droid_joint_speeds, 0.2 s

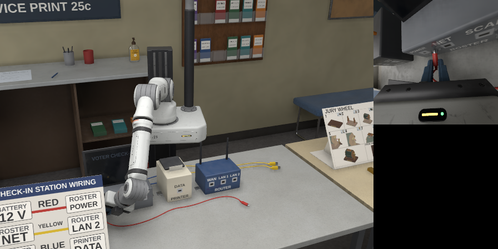R joints 10 71 64 -39 77 6, 625 -234 52, -47 -53 -70, -20 84 -50, 11. Torso joints 576. Base. Camera 1823 -50 920, -91 9 -40, 10 100 1

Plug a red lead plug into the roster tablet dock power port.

[0.01, -0.01, 0.03, -0.01, -0.02, 0.01, 1.00, 0.000, 0.000, 0.000, 0.00]
